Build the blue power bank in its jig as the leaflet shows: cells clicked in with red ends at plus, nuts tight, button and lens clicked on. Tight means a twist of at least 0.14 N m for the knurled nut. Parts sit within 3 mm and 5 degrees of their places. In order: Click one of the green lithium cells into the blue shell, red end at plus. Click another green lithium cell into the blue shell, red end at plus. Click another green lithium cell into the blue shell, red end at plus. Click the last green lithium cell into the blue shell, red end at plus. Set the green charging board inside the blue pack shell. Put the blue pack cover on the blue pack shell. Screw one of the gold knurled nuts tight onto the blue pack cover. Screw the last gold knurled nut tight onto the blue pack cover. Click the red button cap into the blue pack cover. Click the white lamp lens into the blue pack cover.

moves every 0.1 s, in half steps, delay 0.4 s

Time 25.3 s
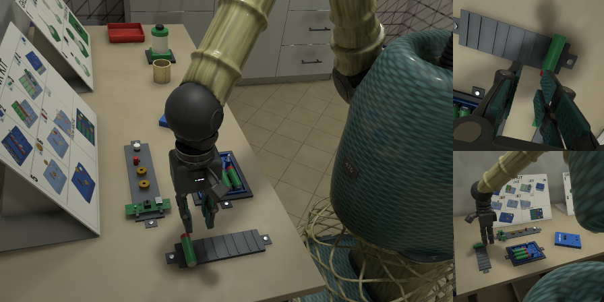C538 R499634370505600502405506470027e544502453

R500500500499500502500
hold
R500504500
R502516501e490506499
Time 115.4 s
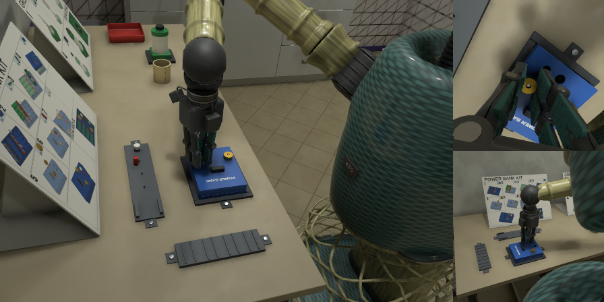C538 R497636421500600500586500551017e497555539

R501502498501604498500
R501502498501604498500e521460485
R501502498500604500500e523460484
R500502500500604500500
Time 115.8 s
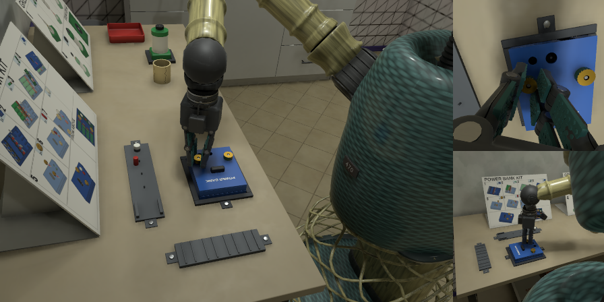C538 R497636421500600500594500467017e501545536

R500502500500606500500e527454479
R500502500500604500500
R500502500500604500500e531452473
R501502498502606501500e534452470
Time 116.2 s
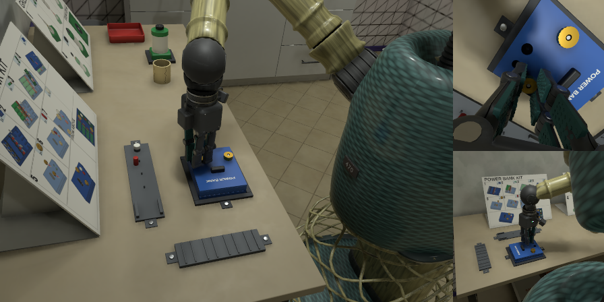C538 R497636420500600500553500415017e505539533

R501502498502606501500
R501502498500604500500e541444460
R501502498500604500500e541446458
R500502500500580500500
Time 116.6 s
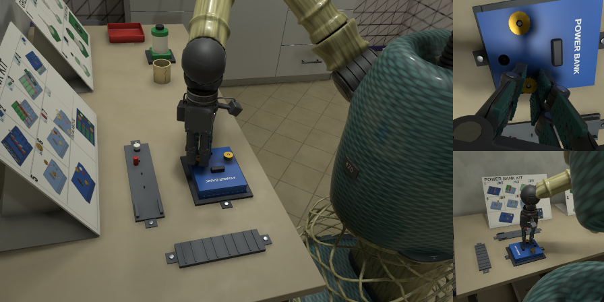C538 R497636421500600500469500405017e513526527

R500502500502540501500
hold
hold
R500502500500500500510
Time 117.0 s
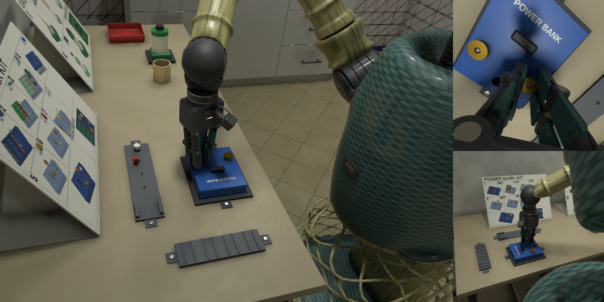C538 R497636420500600500416500446017e520517521

R500502500500500500509
hold
hold
R501498498500492500500
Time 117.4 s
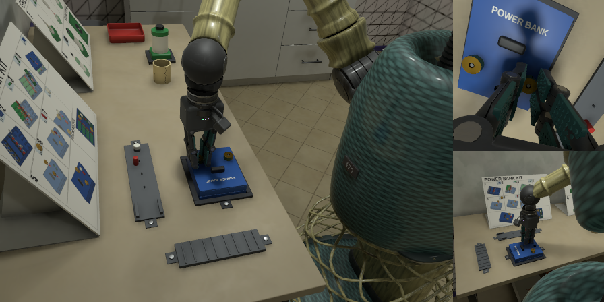C538 R497636420500600500407500462017e523514518

R500500500500454500500e476528524
R500500500500414500500e457550540
R500500500500396500500e452558542
R500500500500394500500
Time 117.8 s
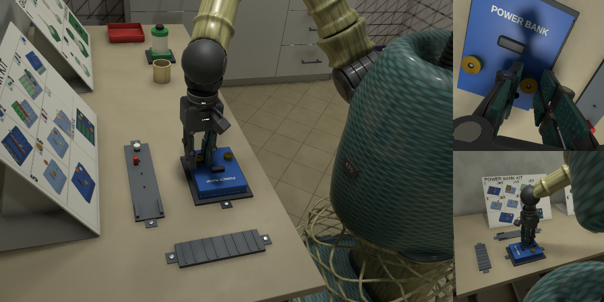C538 R497637421500600500407500462026e523514518

R501500498500392500500e461556534
R500500500500392500500e461558533
R500500500500394500500
R500500500500392500500e468550524
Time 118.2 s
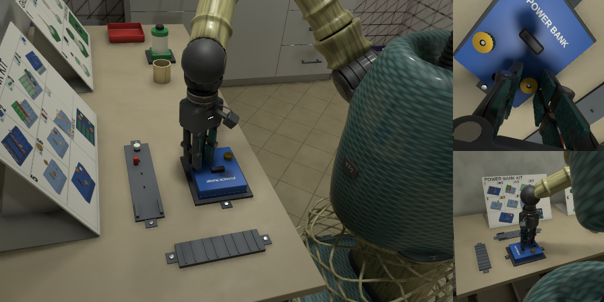C538 R497637420500600500447500415026e514525526

R502500499500392500500
R500500500500394500500e472548519
R500500500500392500500
R500500500500392500500e477544514
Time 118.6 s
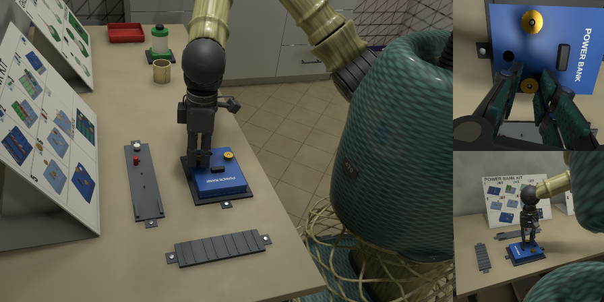C538 R497637421500600500514500401026e508533531

R501500498500394500500e478542512
R501500498500394500500
R500500500500392500500e481538509
R502498499500392500500
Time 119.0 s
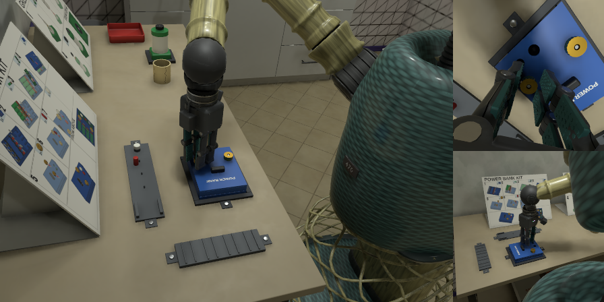C538 R497636421500600500586500449026e501546536

R500500500500392500500e483538510
R500500500500392500500
R500500500500392500500e485538508
R501500498500392500500
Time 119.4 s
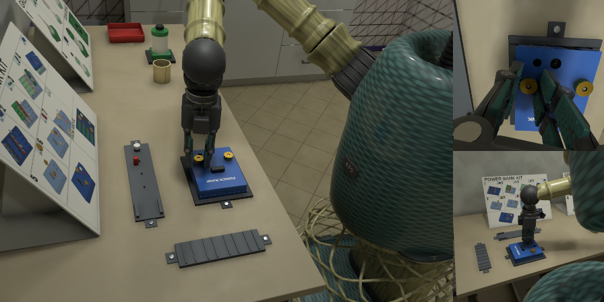C538 R497636420500600500597499526026e497554538

R501500498500392500500e485534502
R500500500500394500500
R502500501498394499500e488534505
R500500500500400500500
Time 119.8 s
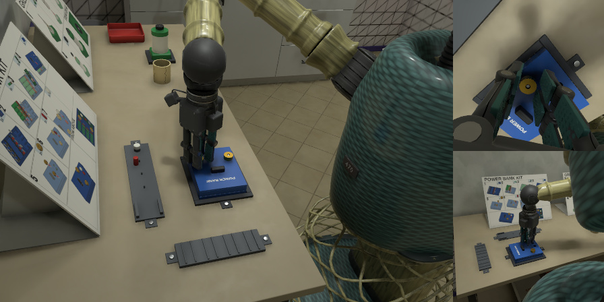C538 R497636421500600500548499588026e494561539

R500500500500436500500
R501498498500476500500
R502500499500496500500
hold
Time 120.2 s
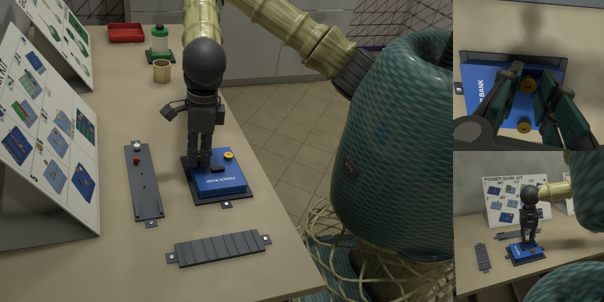C538 R497636420500600500481500598026e492566540

R500500500
hold
hold
R500500500
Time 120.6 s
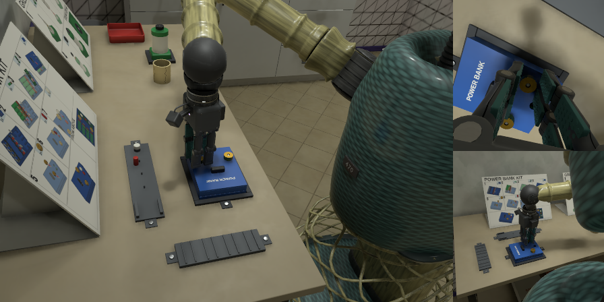C538 R497636420500600500454500589026e491568540

hold
hold
R500500500500500500474
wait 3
R500500500500524500500e501498502
R500500500500564500500
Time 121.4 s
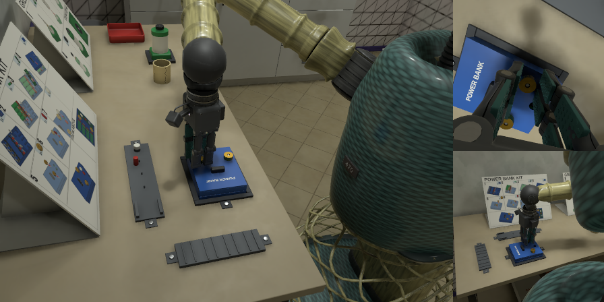C538 R497636421500600500454500589023e491568540

R500500500500594500500e509478498
R500502500500604500500
R500502500500604500500e511472497
R500502500500606500500e511472497
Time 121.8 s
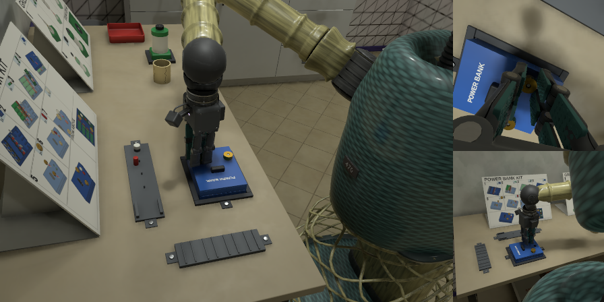C538 R497636421500600500466500594016e492566540

R500502500500606500500
R500502500500604500500e514470494
R500502500500604500500
R500502500500604500500e513470491
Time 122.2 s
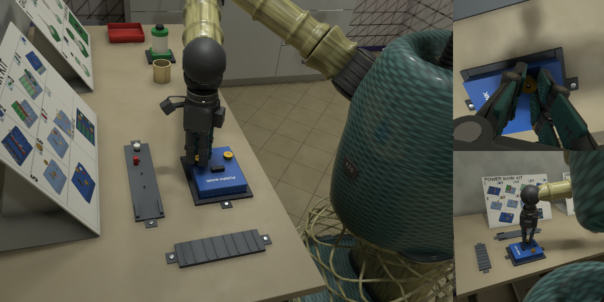C538 R497636421500600500531500595016e494562540

R500502500502604499500
R500502500501604498500e515464490
R500502500500606500500e517464490
R500502500500606500500
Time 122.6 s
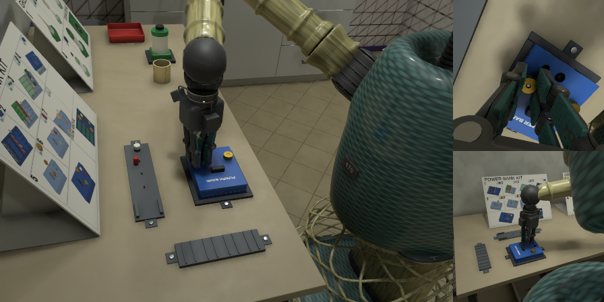C538 R497636421500600500589500546016e497555539

R500502500500604500500e520462487
R500502500500604500500
R500502500501606498500e524458482
R500502500502606499500e523458479
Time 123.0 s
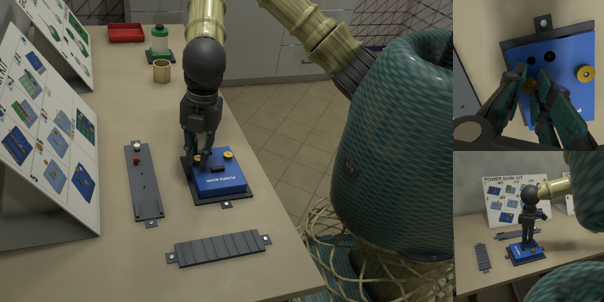C538 R497636421500600500596500470016e500548537

R500502500502602501500
R500502500500598500500e527456479
R500502500500594500500
R500500500500588500500e528458477
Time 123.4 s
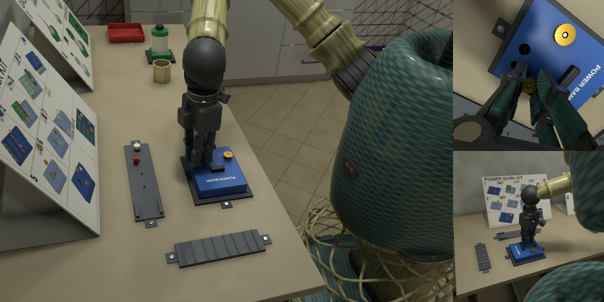C538 R497636421500600500547500412016e505539534

R500500500502580501500
R498500499500568500500e525468478
R498500499500548500500
hold
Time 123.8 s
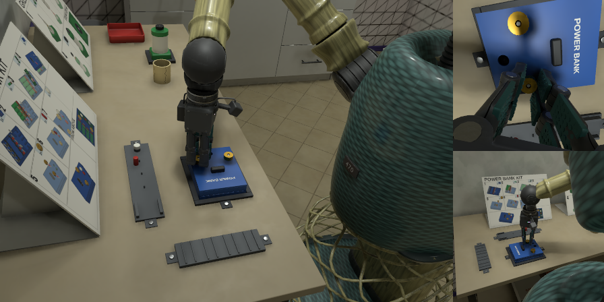C538 R497637421501600500470500405018e512527528

hold
hold
R500500500500506500510
R500500500500504500509
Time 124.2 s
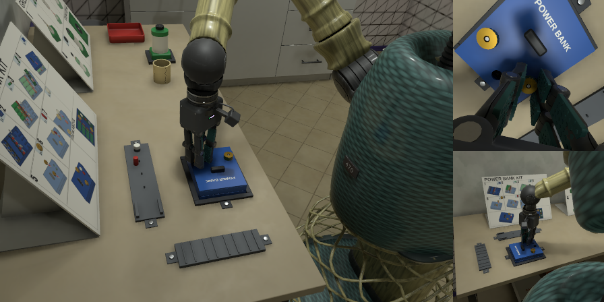C538 R497637421501600500436500423017e516523526

hold
hold
R500492500
R500480500
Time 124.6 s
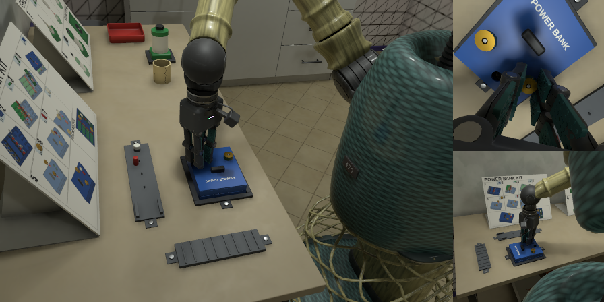C538 R497637421501600500434500425019e516523525

R494472500e505498510
R481474501502496501500e499504510
R455484504502492501500e489514509
R424492505500490500500e478526510
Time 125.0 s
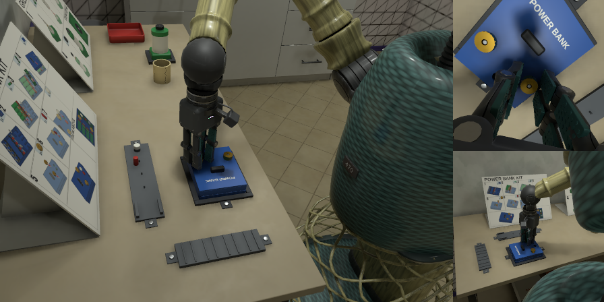C538 R497636421501600500434500425026e517522526

R402498507500488500500e469534508
R393504509500486500500e466536503
R393510509499486502500e466536496
R398516508499486502500e464538494
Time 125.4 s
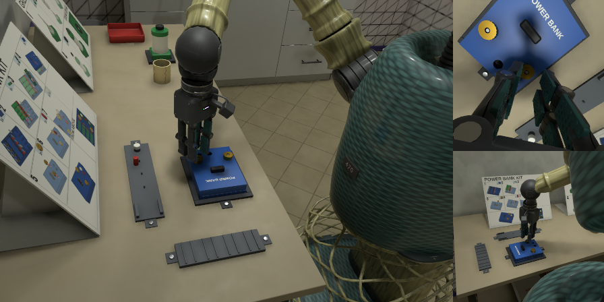C538 R492631421500600501436501423026e516523527

R415522507499488502500e467534491
R443524504499490502500e478524491
R472516502e487514494
R492508500501498502500
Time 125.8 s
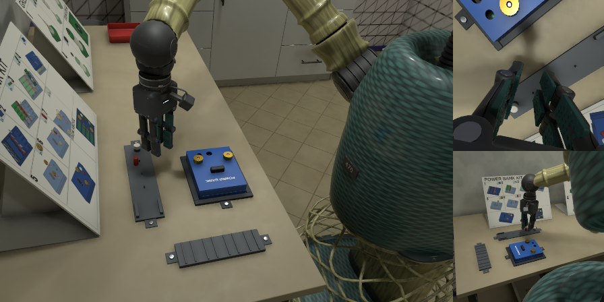C538 R470632423501600500443501418026e509531528

hold
hold
R500498500500500500500
hold
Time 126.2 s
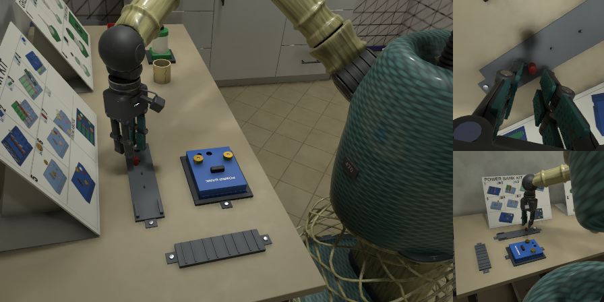C538 R457636424501600500449500414026e504537527

hold
R502514501
R502526501
R502524501
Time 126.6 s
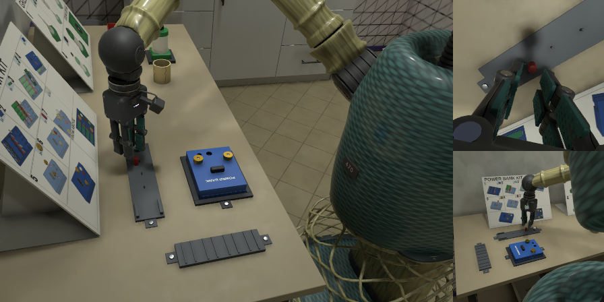C538 R457636424500600500449500414026e504536526

R502516499
hold
hold
hold
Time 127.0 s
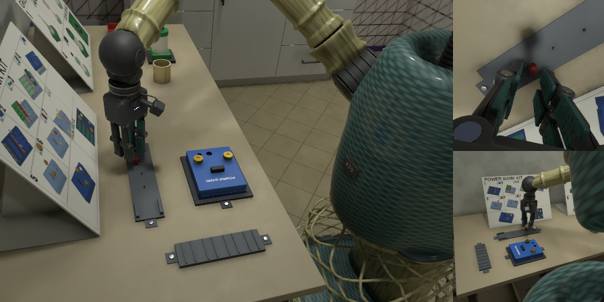C538 R457639424500600500449500414026e503537526

hold
R500500500500500500474
hold
hold
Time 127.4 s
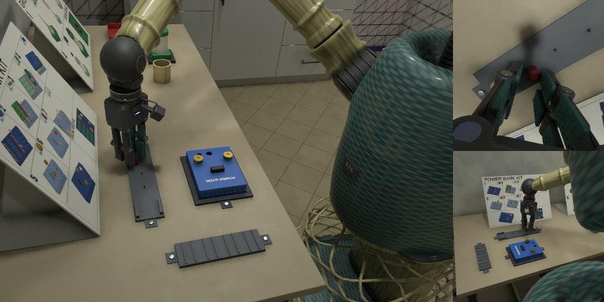C538 R457641424500600500449500414026e503537525

hold
hold
hold
R501492498
R501478498e504500507
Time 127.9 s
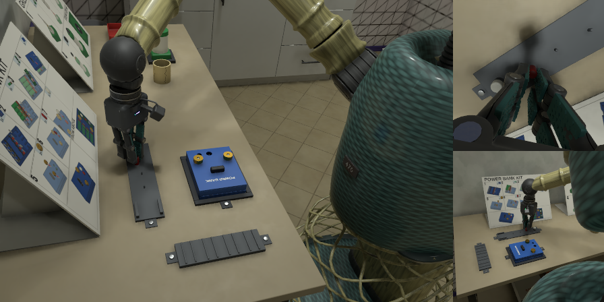C538 R457641424500600500449500414010e503537526

R508470500500506500500
R521472506500516500500
R547474510500528500500
R583474516500538500500e545456524
R608476521500546500500e556450529
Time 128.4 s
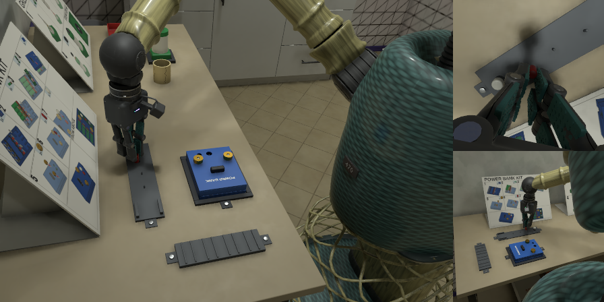C538 R458638424500600500448500415010e504537527

R617482526501548498500e563448529
R618490524501550498500e564450523
R616496523501550498500e564450516
R598504520501544498500e554458507
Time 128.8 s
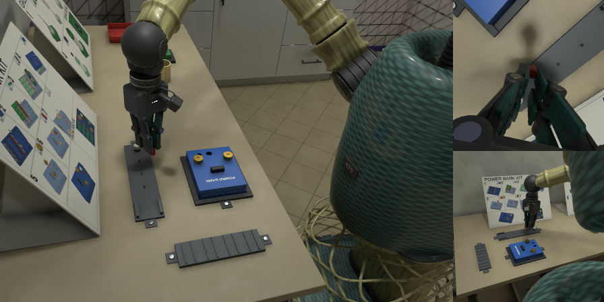C538 R470633427499600500431500428010e510531529

R567512513501534498500e535470500
R536514506501522498500
hold
hold
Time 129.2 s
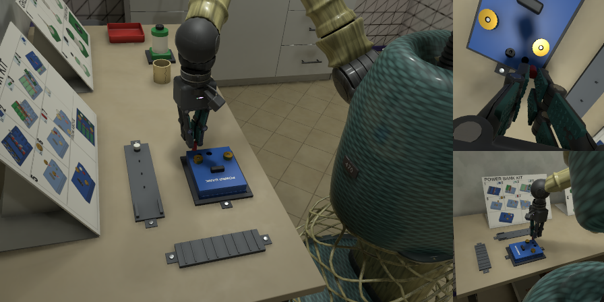C538 R495631432499600500410499457010e524519534

R500500500
hold
hold
hold
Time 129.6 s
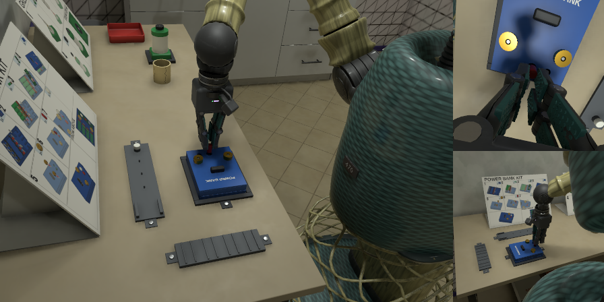C538 R502633433500600500405500470010e529515534

hold
R501500498
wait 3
R500504500
R502508501500502500500
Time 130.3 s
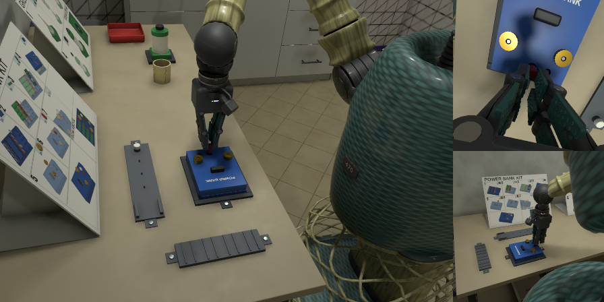C538 R502633433500600500405500470010e529515533

R502514501
R500518500
R498518499
R500514500
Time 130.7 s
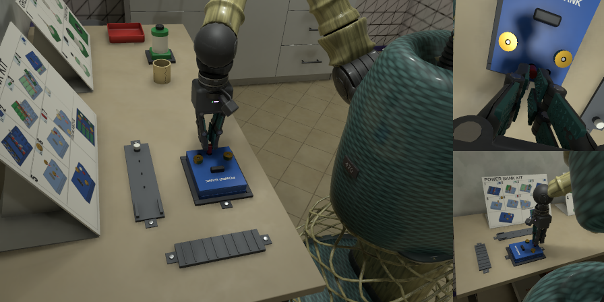C538 R502634433500600500405500470010e529515533

hold
hold
R500504500
hold
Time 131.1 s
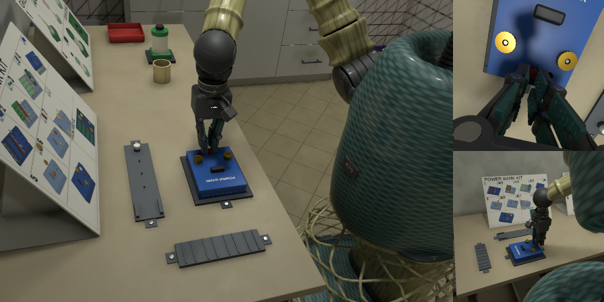C538 R501637433500600500405500470010e528515532

hold
R500508500
R500514500e488506497
R500518500
R500522500
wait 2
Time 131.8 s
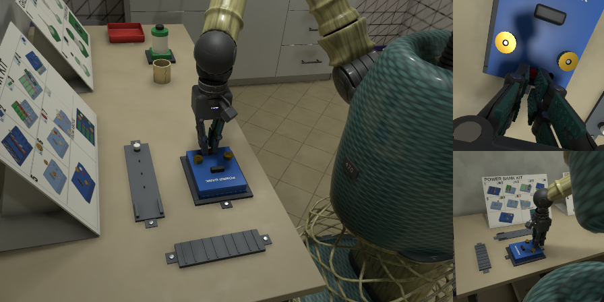C538 R502638434500600500405500470010e527515532

R500512500
R500504500
hold
hold
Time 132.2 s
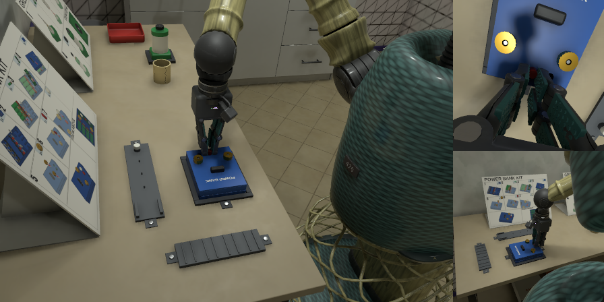C538 R502638434500600499405500470010e527516533

R500504500500500500514
hold
hold
hold
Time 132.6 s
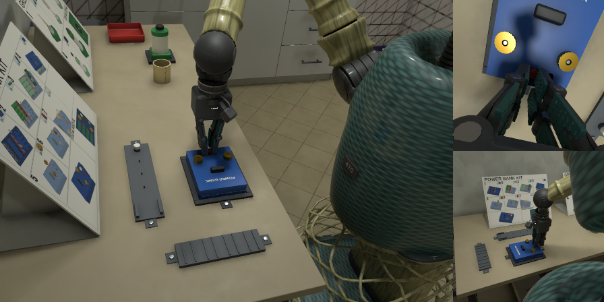C538 R502638433500600500405500470010e527516532

hold
hold
R502500499
R502486501
